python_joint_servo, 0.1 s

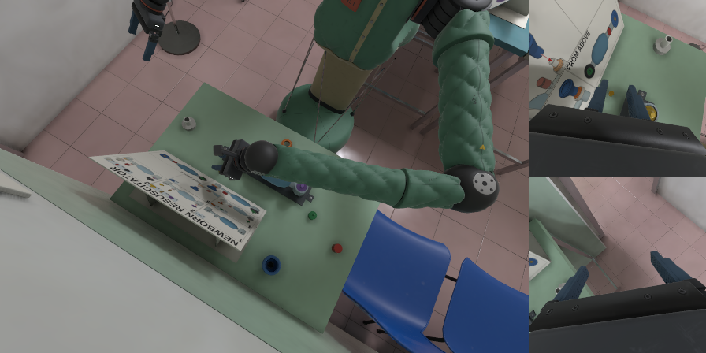R joints 21 70 -6 129 -131 96 59, 660 -524 978, 55 -27 -79, -43 -90 0, 110. L joints 87 31 -92 99 -88 45 -9, 811 -101 890, 17 -64 -75, -97 -26 0, 34. Torso joints 566. Base. Camera 981 138 1630, -28 -12 -95, -57 82 6
right.servo_j([0.366, 1.218, -0.112, 2.250, -2.290, 1.676, 1.025])
right.gripper.move(0.110)
left.servo_j([1.516, 0.533, -1.613, 1.732, -1.534, 0.791, -0.149])
left.gripper.move(0.034)
torso.move(0.566)
base.move(0.000, 0.000, 0.000)

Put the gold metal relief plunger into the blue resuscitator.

right.servo_j([0.364, 1.218, -0.111, 2.251, -2.291, 1.675, 1.025])
left.servo_j([1.467, 0.520, -1.577, 1.672, -1.415, 0.829, -0.391])
